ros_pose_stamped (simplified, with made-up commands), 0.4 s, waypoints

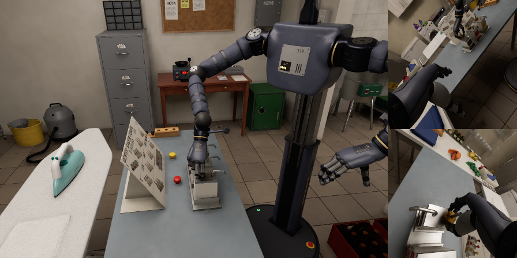R 556 -91 153, 0 -1 -100, 81 59 -1, 26, tips 15 27 124, 24 67 125, 6 69 125, -10 41 58, -21 40 53. L 420 380 327, 0 0 -100, -57 82 0, 96, tips 15 12 123, 21 -106 124, 4 -106 125, -13 -107 122, -28 -104 102. Base. Camera 1128 551 807, -57 -68 -46, -76 65 -2
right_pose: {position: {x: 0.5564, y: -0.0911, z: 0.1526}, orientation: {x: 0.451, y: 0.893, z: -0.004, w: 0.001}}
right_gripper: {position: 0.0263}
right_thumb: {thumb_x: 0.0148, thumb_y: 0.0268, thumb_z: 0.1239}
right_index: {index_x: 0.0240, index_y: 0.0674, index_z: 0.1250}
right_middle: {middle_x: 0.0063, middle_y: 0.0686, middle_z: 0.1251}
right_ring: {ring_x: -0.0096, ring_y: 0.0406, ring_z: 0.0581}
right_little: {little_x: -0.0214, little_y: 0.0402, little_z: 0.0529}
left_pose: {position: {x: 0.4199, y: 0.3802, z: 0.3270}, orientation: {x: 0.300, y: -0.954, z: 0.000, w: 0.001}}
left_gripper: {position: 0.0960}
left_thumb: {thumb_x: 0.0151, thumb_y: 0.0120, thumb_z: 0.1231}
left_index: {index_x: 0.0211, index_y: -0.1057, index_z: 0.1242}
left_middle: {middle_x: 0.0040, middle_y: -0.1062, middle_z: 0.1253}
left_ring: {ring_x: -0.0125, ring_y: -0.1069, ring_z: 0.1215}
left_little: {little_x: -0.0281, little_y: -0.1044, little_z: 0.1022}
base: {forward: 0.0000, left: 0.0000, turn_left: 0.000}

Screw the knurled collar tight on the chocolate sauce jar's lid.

right_pose: {position: {x: 0.5573, y: -0.0904, z: 0.1524}, orientation: {x: 0.753, y: 0.658, z: -0.004, w: -0.002}}
right_gripper: {position: 0.0110}
right_thumb: {thumb_x: 0.0177, thumb_y: 0.0477, thumb_z: 0.1169}
right_index: {index_x: 0.0222, index_y: 0.0581, index_z: 0.1224}
right_middle: {middle_x: 0.0056, middle_y: 0.0581, middle_z: 0.1216}
right_ring: {ring_x: -0.0101, ring_y: 0.0415, ring_z: 0.0570}
right_little: {little_x: -0.0213, little_y: 0.0408, little_z: 0.0512}
left_pose: {position: {x: 0.4197, y: 0.3805, z: 0.3269}, orientation: {x: 0.300, y: -0.954, z: 0.000, w: 0.001}}
